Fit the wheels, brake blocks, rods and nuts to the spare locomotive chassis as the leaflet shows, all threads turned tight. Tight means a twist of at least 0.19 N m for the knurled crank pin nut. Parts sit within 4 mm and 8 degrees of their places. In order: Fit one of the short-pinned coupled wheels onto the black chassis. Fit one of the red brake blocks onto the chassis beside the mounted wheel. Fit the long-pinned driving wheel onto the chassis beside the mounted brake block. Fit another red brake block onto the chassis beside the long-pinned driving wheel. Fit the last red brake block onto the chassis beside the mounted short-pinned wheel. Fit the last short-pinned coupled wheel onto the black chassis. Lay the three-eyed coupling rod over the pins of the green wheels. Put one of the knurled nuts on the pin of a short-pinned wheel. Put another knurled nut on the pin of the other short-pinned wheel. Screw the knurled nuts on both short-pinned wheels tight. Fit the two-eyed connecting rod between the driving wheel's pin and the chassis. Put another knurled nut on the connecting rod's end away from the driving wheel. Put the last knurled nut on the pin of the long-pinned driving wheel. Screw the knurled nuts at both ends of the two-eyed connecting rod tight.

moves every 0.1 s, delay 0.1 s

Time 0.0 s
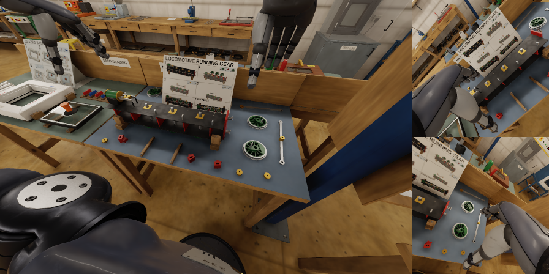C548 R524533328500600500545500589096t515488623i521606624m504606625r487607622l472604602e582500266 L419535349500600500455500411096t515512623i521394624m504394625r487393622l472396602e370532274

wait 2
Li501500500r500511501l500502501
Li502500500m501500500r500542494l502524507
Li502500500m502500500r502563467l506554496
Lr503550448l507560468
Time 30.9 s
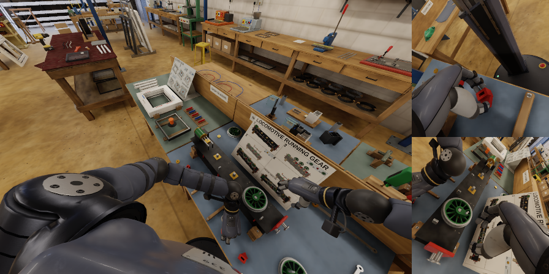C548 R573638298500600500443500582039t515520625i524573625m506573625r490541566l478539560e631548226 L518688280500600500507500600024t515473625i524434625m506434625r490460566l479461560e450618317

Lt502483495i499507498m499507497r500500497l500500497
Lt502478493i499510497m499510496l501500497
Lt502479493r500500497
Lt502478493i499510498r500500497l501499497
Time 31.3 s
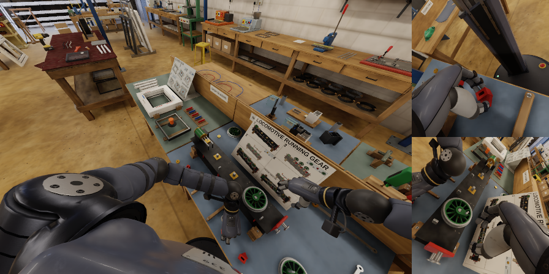C548 R573638298500600500443500582039t515520625i524573625m506573625r490541566l478539560e631548226 L518688280500600500507500600023t515472624i524434625m506434624r490460563l479461557e450618317

Lm500509497
Lr500500497l500500498
Lr499500497l500500498
L500498500
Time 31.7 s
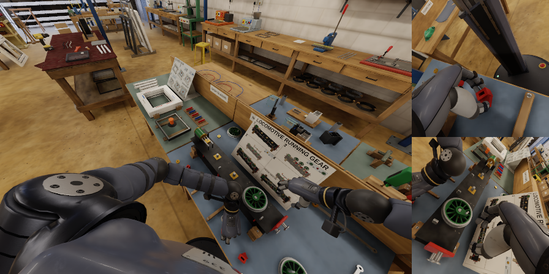C548 R573638298500600500443500582039t515520625i524573625m506573625r490541566l478539560e631548226 L518688280500600500507500600023t515472625i524435625m507435624r491460560l479460554e450618317

L500488501r500499497l500499498
L501476503500498500500
L504466513500491500500
L506459525500484500500r499499499l500499499
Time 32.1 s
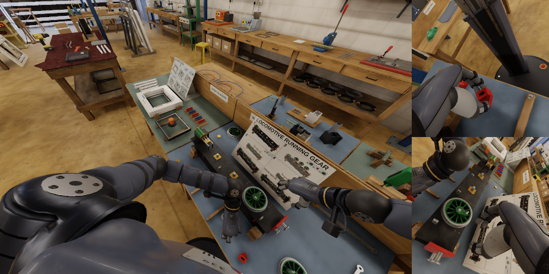C548 R573638298500600500443500582039t515520625i524573625m506573625r490541566l478539560e631548226 L518681282501600500504500600023t515472625i524435625m507435624r490459557l479459552e449617319

L509454534500480500500
L512453538499477500500
L516455541499476500500r500498499
L519460543500477500500
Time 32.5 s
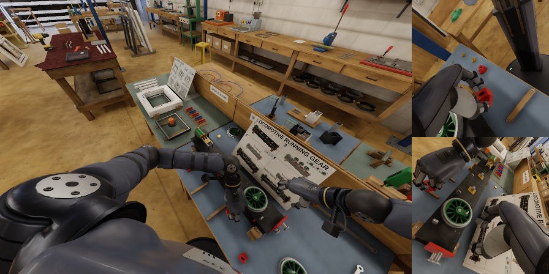C548 R574638298500600500443500582039t515520625i524573625m506573625r490541566l478539560e631548226 L523661297501600500472500596023t515472625i524435625m507435624r490458556l478458551e442610325

L521471543500481500500
L521484538500485500500
L516496526500490500500
L508505513500495500500
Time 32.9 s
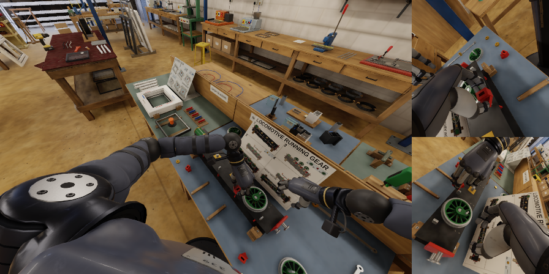C548 R573638298500600500443500582039t515520625i524573625m506573625r490541566l478539560e631548226 L532650314501600500448501585023t515472625i524435625m507435624r490457556l478458551e443605330

L503505504
L500502501501500500500
hold
hold
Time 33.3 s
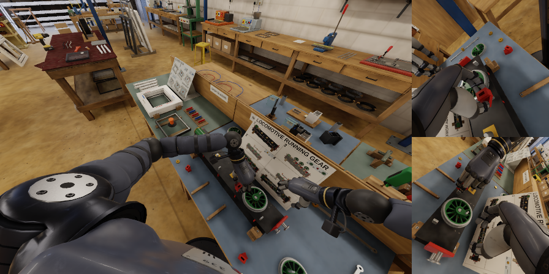C548 R574638298500600500443500582039t515520625i524573625m506573625r490541566l478539560e631548226 L533652317500600500445500584023t515472625i524435625m507435624r490457556l478458551e445605330

L501501500
L501503500500499500500
L501506500
L500507500
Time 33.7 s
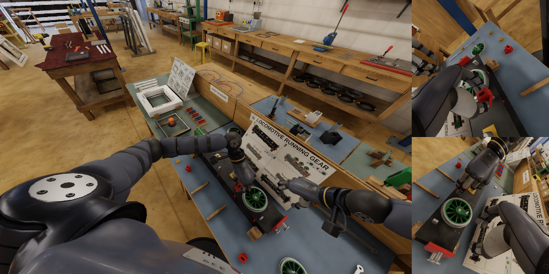C548 R573638298500600500443500582039t515520625i524573625m506573625r490541566l478539560e631548226 L534654317500600500445500583023t515472625i524435625m507435624r490457556l478458551e445605330

L500506500t503477492i499509497m499508498
L500505500
hold
hold
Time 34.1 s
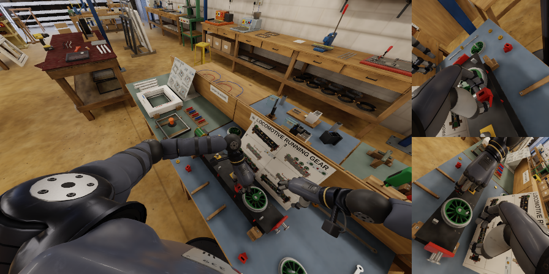C548 R573638298500600500443500582039t515520625i524573625m506573625r490541566l478539560e631548226 L534656317500600500445500583023t515472625i524435625m506435625r490457556l478458551e445606329

hold
R500504493500493500500t500498500i500502500m500502500 L499503499
R502507487500485500500 L499506500
R504508486500483499500r500499500e498490504 L500508500
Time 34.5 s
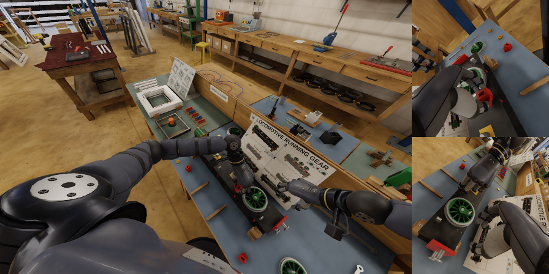C548 R574640296500600500437500577040t515519625i524574625m506574625r490541566l478539560e630547226 L534657317500600500445500583023t515472625i524435625m506435625r490457556l478458551e445606329

R503509485500481499500e503510490 L500508499
R503511480500477500500e505529479 L500506499
R503512477500474500500e505532477 L500504499
R504513475500471500500e501528483 L500503499t502484495i499507498m500506498
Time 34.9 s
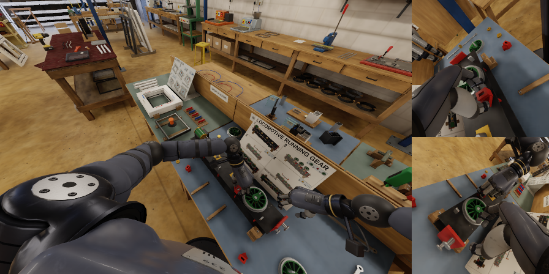C548 R575644288501600500416500554042t514518625i524575625m506575625r490540566l478539560e631551222 L534660317500600500445500583023t515472624i524434625m506435625r490457556l478458551e446608328

R505516471500464500500 L499502500t500495499i500502500m500502500
R505519467500459500500 L499501500t500501500i500499500m500499500
R505522466500457500500 Lt500502500i500497500m500497500
R506523466500456500500e498508517 L499498500t501500500i500499500m500500499
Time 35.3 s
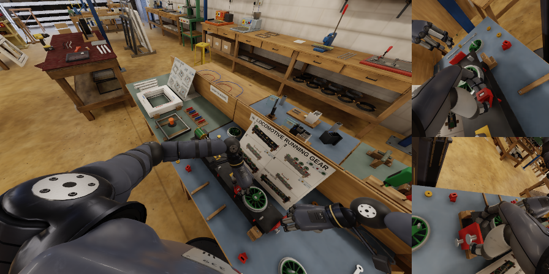C548 R577652275500600500400500501042t514518625i524575625m506575625r490540566l478539560e632560219 L534661317500600500445500583025t514473625i524433625m506434625r490457556l478458551e446608328

R507523466500456500500 L498487502t500501500i500499500m500499500
R507523466500456499500e497514513 L493476506500498500500t500504500i500498500m500498500r500501501l500501501
R506524466500456499500 L478474515500496500500i500499500r500501502
R506524467500456499500e495518513 L462479525500494500500t500502500i500499500m500498500r500502504l501502503
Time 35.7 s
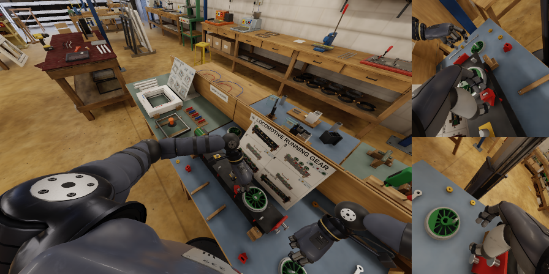C548 R580662259500600501421500439042t514518625i524575625m506575625r490540566l478539560e630565224 L531654319500600500443500582029t515476625i524431625m506432625r490457556l478459551e443606329

R505523469499459499500e495518511 L453489531500492500500r500501503l501501505
R504521472499463499500e495518508 L449498534500491500500r500501507l500500504
R503515479500472499500e496515503 L448501535500490500500r500501505l500500502
R503510487500483500500 L449501535500490500500r500501505l500500502
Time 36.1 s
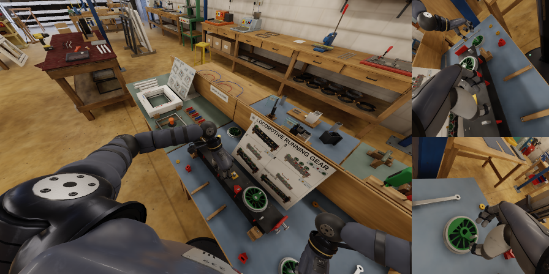C548 R583672246500600500469500405042t515518625i524575625m506575625r490540566l478539560e629573228 L510650333501600500433500574031t515477624i524431625m506430625r490459563l478460556e425600329

R502505494500492500500 L449501534500491500500r500500502
L449502535500491500500i500499500l500500502
L449503535500491501500e472482492
L451506534500491501500l501500501e477484493
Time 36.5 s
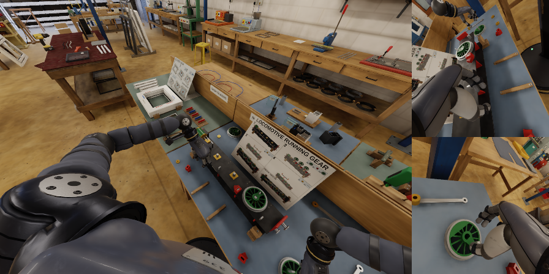C548 R583674244500600500480500402042t515518625i524575625m506575625r490540566l478539560e628575229 L485651350500600500422500562031t515477624i524430625m506430625r490460566l478460558e404591324

L458520529500492500500
L467534522500494500500
L480541514l500501501
L491540507500499501500
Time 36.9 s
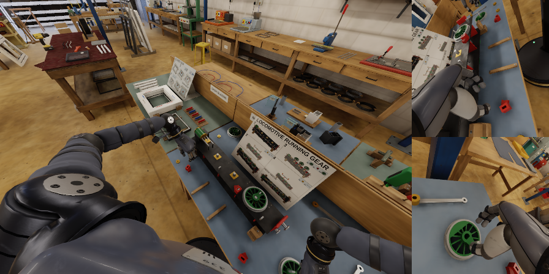C548 R583673244500600500480500402042t515518625i524575625m506575625r490540566l478539560e628575229 L470661360501600500417501555032t515477624i524430625m506430625r490459566l479460559e401590322

L497531502500499501500
L499520501
L499509500
hold
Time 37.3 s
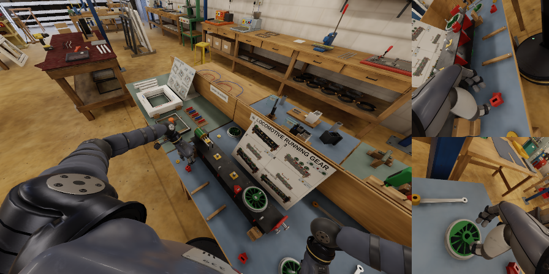C548 R583673244500600500480500402042t515518625i524575625m506575625r490540566l478539560e628575229 L469673361500600500416500554032t515477624i524430625m506430625r490459566l478461560e404596321

hold
hold
R499510499500499500500
R498520498
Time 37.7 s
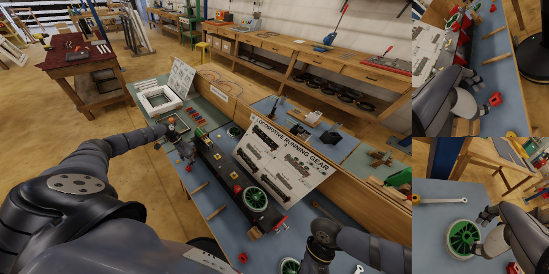C548 R583674244500600500480500402042t515518625i524575625m506575625r490540566l478539560e628575229 L469673361500600500416500554032t515477624i524430625m506430625r490459566l478461560e405596321

R498525497500499500500
R498526498
R499523499
R500518500
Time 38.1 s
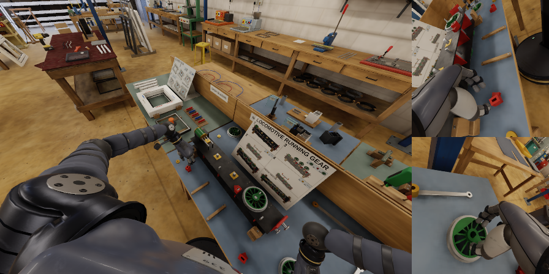C548 R582686243500600500481500402042t515518625i524575625m506575625r490540566l478539560e625583233 L469673361500600500416500554032t515477624i524430625m506430625r490459566l478461560e405596321

R500511500
R500506500
hold
hold
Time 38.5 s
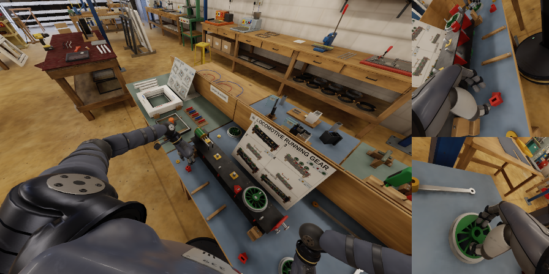C548 R582689243500600500481500402042t515518625i524575625m506575625r490540566l478539560e624585233 L469673361500600500416500554032t515477624i524430625m506430625r490459566l478461560e405596321

Rt500510500i500493501m500492501
Rt500513500i500489501m500489501
Rt500513500i500488500m500488500
Rt501511498i499493499m500496499
Rt503526491i498489496m500493495r500501498l501500498
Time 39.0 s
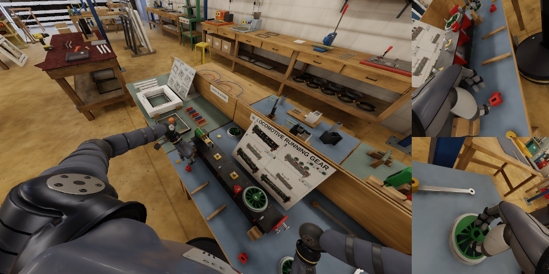C548 R583689243500600499481499402027t514524626i524567626m506564626r490540566l478539560e624585234 L469673361500600500416500554032t515477624i524430625m506430625r490459566l478461560e405596321

Rt505539483i498486494m499486492r500500497
Rt505543480i498484494m499483492r500500497l501500497
Rt505543480i498482494m499482492r500500497
Rt504544479l500500497
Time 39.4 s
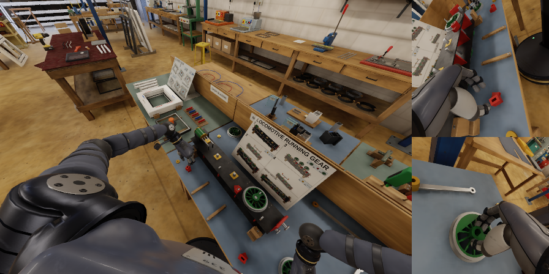C548 R582689243500600501481501402023t515526625i524565624m505563624r490541564l479539558e624585233 L469673361500600500416500554032t515477624i524430625m506430625r490459566l478461560e405596321

Ri497481494m500482492r500500497
hold
R501497500i497482494r500500497l500501498
R501489500t503543480i497483494m500484493l500501498
R498480501500502500500t503542481i498484494m500485493r500501497l500501498
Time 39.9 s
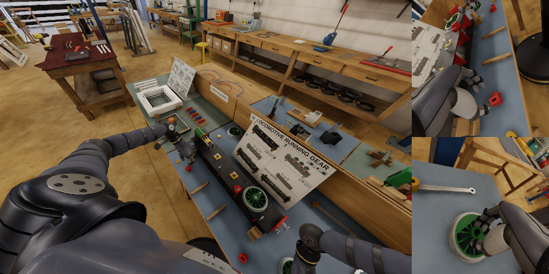C548 R582689243501600500481500402023t516526625i524564625m506562624r490542561l479540554e624584233 L469673361500600500416500554032t515477624i524430625m506430625r490459566l478461560e405596321

R493474505500506500500t502540483i498485495l500501498
R487465511500513500500t502539484m499486494r500501497l500501498e506483495
R480455517500522500500t502538485i497486496e507480493
R476450522500527500500t502536485e507480492
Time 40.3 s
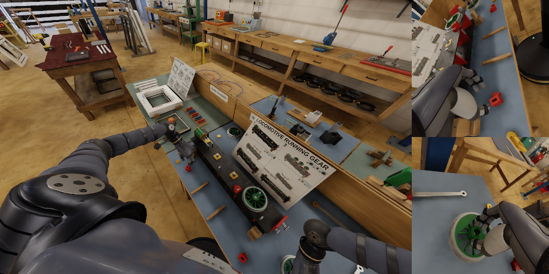C548 R579678245500600500471500404022t515526625i525564625m506563625r490543557l478541552e626579231 L468673361500600500416500554032t515477624i524430625m506430625r490459566l478461560e404596321

R474450525500529501500t503534486i497486495m500486494e505482494
R473453529500530501500t503533487i497486495
R473457534500530500500t503532488i497487496m500487495
R473465541500530500500
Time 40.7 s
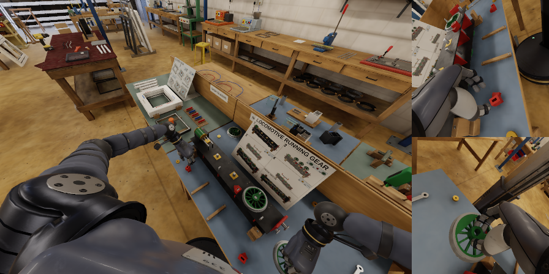C548 R568657257500600500433500426023t514527625i524565625m505563625r490543556l478542551e629571228 L468673361500600500416500554032t515477624i524430625m506430625r490459566l478461560e404596321

R472474548500530500500
R473483552500529500500t502531488e494498526
R474490555501528501500e491500530
R475495556501527500500e489502532
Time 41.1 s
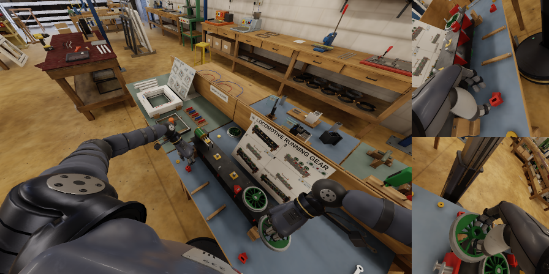C548 R555645280500600500405500467023t514527625i524565626m505563625r490543556l478542551e626570239 L468673361500600500416500554032t515477624i524430625m506430625r490459566l478461560e405596321

R476498556501526500500e486504533
R476500557501526500500t502532488i498486495m500486494e483503535
R477503557501526500500e481503535
R478506557501525500500e478504535
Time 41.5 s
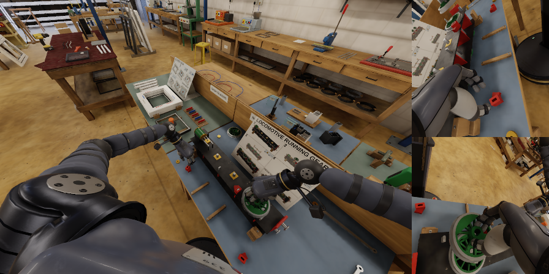C548 R544645305500600499400500507023t514527625i524565625m505563625r490543556l478542551e619571255 L468673361500600500416500554032t515477624i524430625m506430625r490459566l478461560e405596321

R479509557501525500500e475504535
R481510553501523500500t503533487e474503533
R483509546502520500500e475502529
R488509534502514499500e480503521
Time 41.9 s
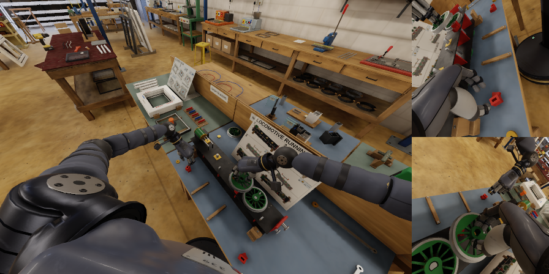C548 R536648326500600498408500538023t514527625i524565625m505563625r490543556l478542551e611573266 L469673361500600500416500554032t515477624i524430625m506430625r490459566l478461560e405596320

R494511519501508499500e487504512
R499509507
R501503501
R501499500501500500500
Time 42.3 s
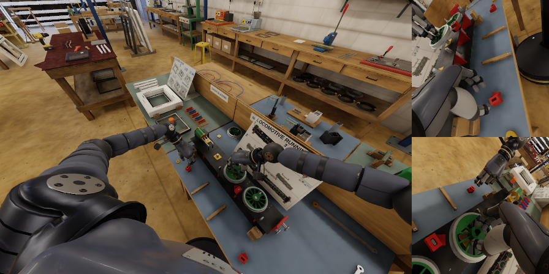C548 R533653336500600499414500551023t514527625i524565625m505563625r490543556l478542551e605574272 L469673361500600500416500555032t515477624i524430625m506430625r490459566l478461560e405596320

hold
hold
R499500499501503500500
R499502499501505500500
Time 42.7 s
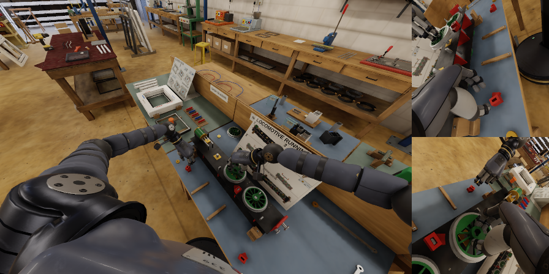C548 R533653336500600500414500551023t514527625i524565625m505563625r490543556l478542551e604574272 L469673361500600500416500554032t515477624i524430625m506430625r490459566l478461560e405596321

R499503499500504500500
R499505499
R500505499
R501505499
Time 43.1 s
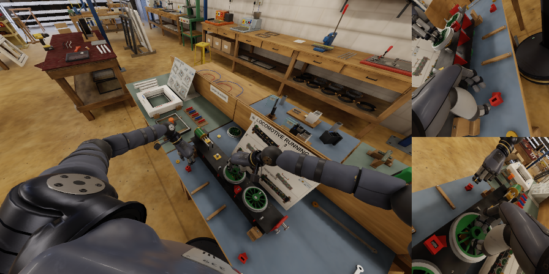C548 R532655336500600500417500556023t514526625i524564625m505563625r490543556l478542551e604575272 L469673361500600500416500554032t515477624i524430625m506430625r490459566l478461560e405596321

Rt503535486i498486495
R501505499
hold
hold
R503503497
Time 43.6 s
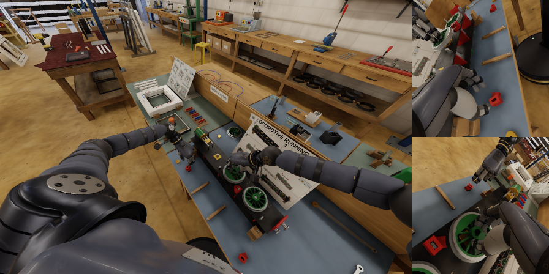C548 R532655337500600501417499556022t514526625i524564625m505563625r490543556l478542551e604575273 L469673361500600500416500554032t515477624i524430625m506430625r490459566l478461560e405596321

R505502497m500486493
hold
R502501500
R500498501t503536485i497485495m501485493
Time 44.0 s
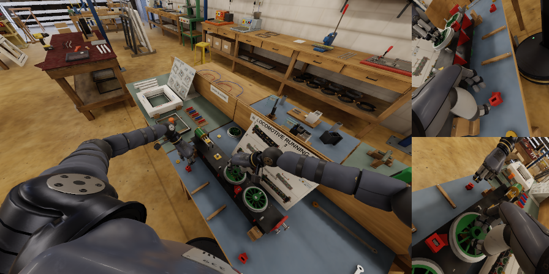C548 R533656336500600500417500556022t514527625i524565625m505563625r490543556l478542551e605575272 L469673361500600500416500555032t515477624i524430625m506430625r490459566l478461560e405596320

R499497500
R499497499m500485493
R499498498
R501498498
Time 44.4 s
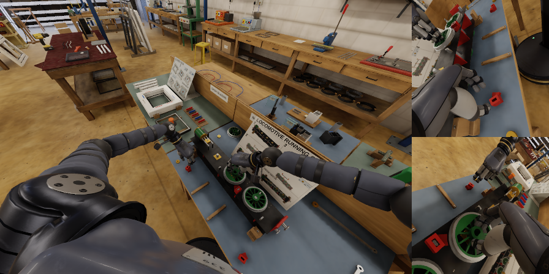C548 R533656336500600500417500556023t514527625i524564625m507563625r490543556l478542551e604575272 L469673361500600500416500554032t515477624i524430625m506430625r490459566l478461560e405596321

R502498499
hold
R500499500
R500500500
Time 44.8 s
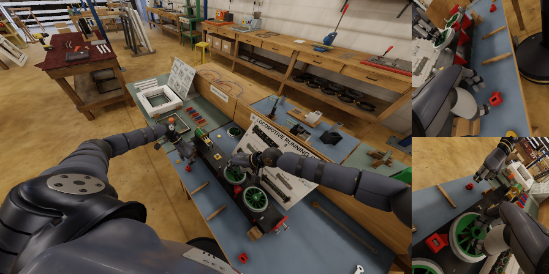C548 R533656336500600500417500556023t513527625i524565625m506564625r490543556l478542551e605576271 L469673361500600500416500554032t515477624i524430625m506430625r490459566l478461560e405596320

hold
R500499500
hold
hold
hold
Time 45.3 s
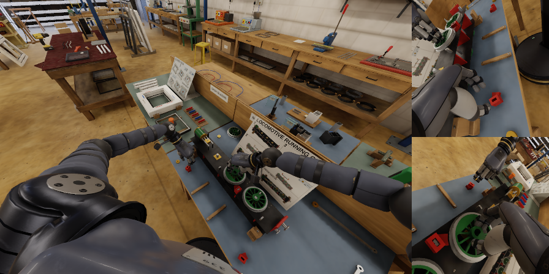C548 R533657336500600500417500556023t513527625i524565625m506564625r490543556l478542551e604576272 L469673361500600500416500554032t515477624i524430625m506430625r490459566l478461560e405596321

R501504500t504533487i498486496m500486494 L501516499500498500500
R501509500t504531488i498487496m500487494 L501532499500496500500
R500509499t503529489i498488496m500488495 L500535499
R500507499t502522493i498491497m500491496 L500528500
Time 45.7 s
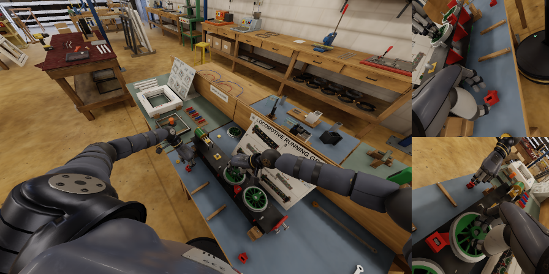C548 R533660336500600500417500556023t514527625i524565625m506564625r490543556l478542551e604578272 L469684361500600500414500552032t515477624i524430625m506430625r490459566l478461560e409601320

R500504499t500508498i499497499m500497499 L500517500
Rt500499500i500501500m500501500 L500507499t500495500i500504500m500504500
Rt500498500i500502500m500502500 Lt500494500
Rt500496500i500504500m500504500 Li500504500m500505500
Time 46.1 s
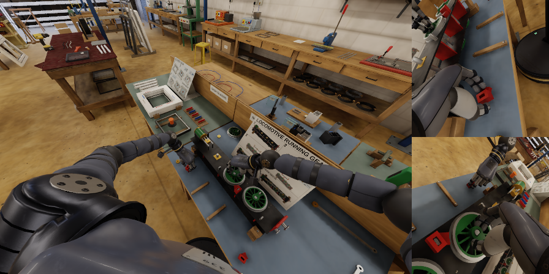C548 R533661336500600500417500556025t513526625i525566625m506565625r490543556l478542551e603579272 L469689361500600500414500552025t515473625i524433625m506433625r490459566l478461560e411604320

Rt500495500i500505500m500504500 L500500501500499500500t500495500i500505500m500505500
R501501499t501491499i500510500m500508500r500499502l500500503 Lt501500500i500502500m501500500
Ri499510500m500505500r500498506l500499503 L500500500t501492498i499503499m500503499l500500499
Rt501498500r500499506l501498506 Lt502484495i498506498m500506497r500500497l501500497
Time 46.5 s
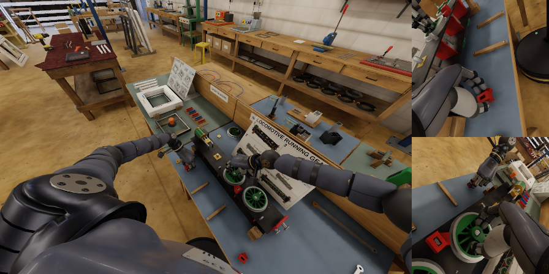C548 R533660336500600501417500556041t514518624i524575625m506572625r490542558l478541553e603579272 L469689361500600500414500551022t515472625i524434625m507435625r490459566l478461560e411604320

Rt501502500i500498500r500499505l500499503 Lt502478493i498510497m499509496
Rt501503500r500499505l500500503 Lt502479493r500500497l501499497
Rr499499506l500500502 Lt502479493i498512497m500510496r500500497l501499497
R500501497t500504500i500498500m500497500r500499507l501499503e500497501
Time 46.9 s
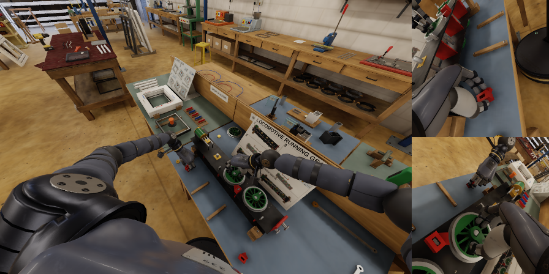C548 R533660337500600501417500556039t515520624i524574625m506573625r490541562l478540557e603578272 L469688361500600500414500551020t515469624i524433626m505435625r490460562l479461556e411604320

R500491494499498500500t500501500i500501500m500500501r500499504e504492499 Li498513496r500500497l500500498
R500480489500495500500t500506499i499498500m500498499r500500499l501500500e508488497
R499482471500485500500t501513497i499493499m500494498r500500497l500500498e515489489 Li497512496m500510496r500499497l500500498
R497490451500475500500t502520495i499489498m500490497r500500497l501500497
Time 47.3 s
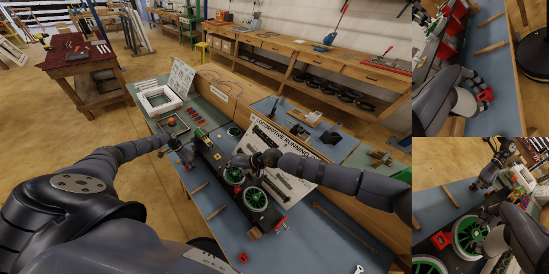C548 R533655332500600500414500550033t515524624i524572625m506571625r490540566l479539559e605575271 L469689361500600500414500551019t516469624i525433626m506435625r490460559l479460554e411604319

R497496441500470500500t500497501i500501501m500501501r500500501l500500501
R498501437500468500500t499490503i501503501 Lr499499498l500499499
R499508437499467500500m500505502l500500502e511505484
R500514438499467500500
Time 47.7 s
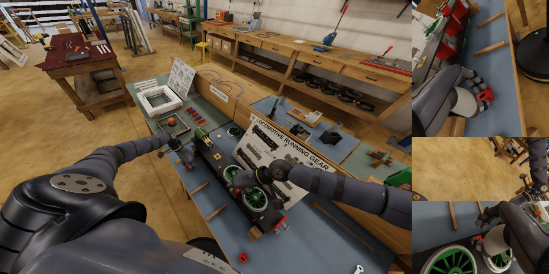C548 R532654306500600501400500507028t515526624i524570625m506569625r490540566l479539559e613576263 L469688361500600500414500551019t516469624i524433626m506435625r490458557l479460552e411604320

R501518440499467500500 Lr500499499l500499499
R502522440499468500500
R503524441499468500500e499510496
R504525443499468499500
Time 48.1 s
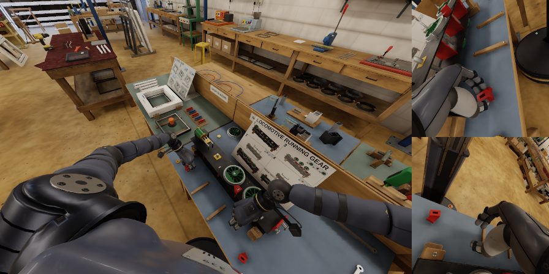C548 R532663280500600501409500459031t515524624i524569625m506570625r490540566l479539559e615580257 L469688361500600500414500551020t516469624i524433626m506435625r490457556l478459551e411604320

R503522451500472499500
R503519458500477500500
R502514470499483500500
R501509481499489500500
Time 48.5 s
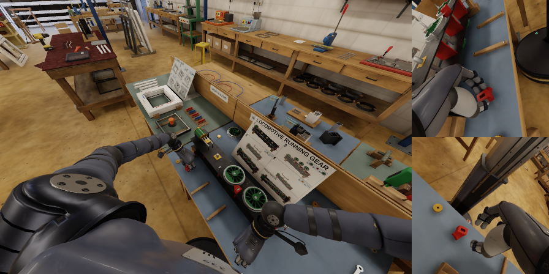C548 R534672259500600501432501426031t515524624i524569625m506570625r490540566l479539559e613585257 L469689361500600500414500551019t516468624i524433626m506435625r490457556l478458551e411604320

R501504492
R500501498
hold
hold
L500490500
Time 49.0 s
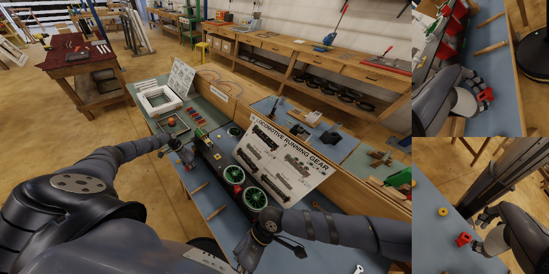C548 R534673256500600501437500422031t515524624i524569625m506570625r490540566l479539559e612586258 L469689361500600500414500551019t516468624i524433626m506435625r490457556l478458551e411604320

L501479499500497500500e485487501
L508474496500483500500e475483495
L514475492500469500500e469483488
L516477490500465500500
